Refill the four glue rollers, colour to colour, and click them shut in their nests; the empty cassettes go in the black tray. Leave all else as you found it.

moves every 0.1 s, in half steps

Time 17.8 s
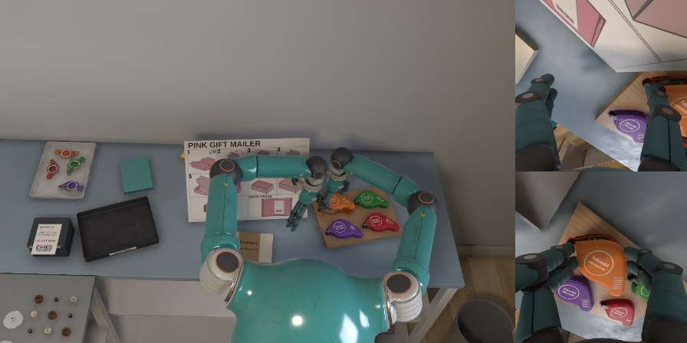C553 R581905527501600502564498577065t500460645i512539646m488544646e636841476 L557905509496599487574512567126t500575645i512426647m488426647e488834498

hold
hold
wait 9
R500488500t500521496i500482498m500483499 L500494500t500491500i500508500m500509500
R502476501t500518497i500485498m500485499 L500486500t500488500i500512500m500512500
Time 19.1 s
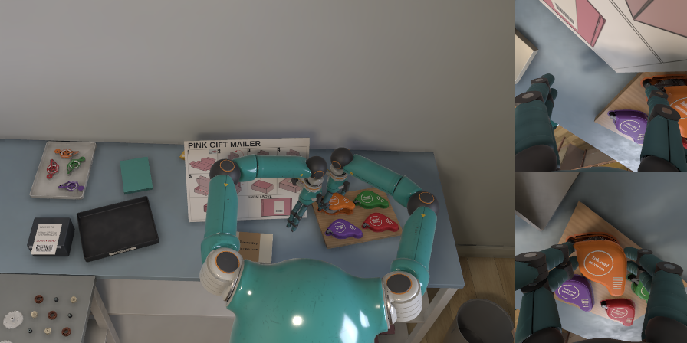C553 R581904527501600502564498577065t500460645i512539646m488544646e636841476 L557905509496599487574512567126t500573646i512428647m488428647e488834498

R514472503t500516498i500486499m500487499 L501478498500502500500t500489500i500511500m500511500
R533476505t500514498i500487499m500487499 L502476496500506500500t500491499i500511499m500511499
R563484512t500513498m500488499 L509484496500514500500t500493500i500511500m500511500
R590492516499500502500i500488498m500489499 L516494495502522501500t500494500i500511500m500511500
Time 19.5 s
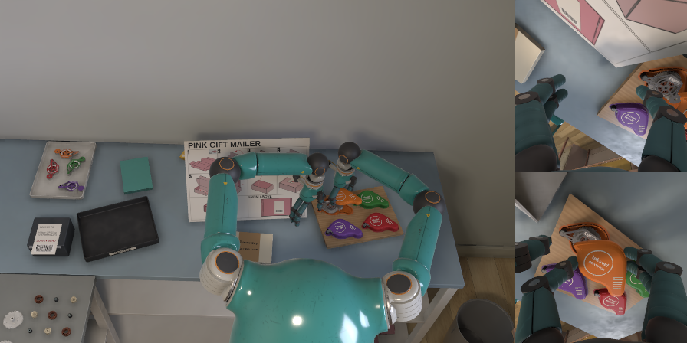C553 R589899528501600502564498577066t500459645i512540647m488544647e641838474 L558901508496599487577512563099t500560646i512443647m488444647e489832498

R611496520t500512499i500489499 L525500490503534499500t500494500i500512500m500512500
R616496523m500490500 L531500487503546499500t500493500i500512497m500512497
R608496521i500490499 L534500486503554499500t500493500i500512493m500512493
R595496516m500491500 L539500486504560497500t500492500i500513486m500513486
